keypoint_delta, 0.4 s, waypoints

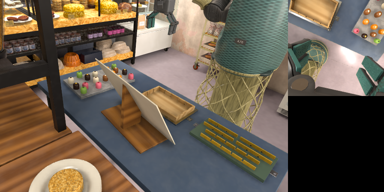R 109 294 1045, 0 100 0, -79 0 61, 109. Camera 586, 5 54 84, 100 -10 0

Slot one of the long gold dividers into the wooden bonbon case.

R537524438442500556558500445
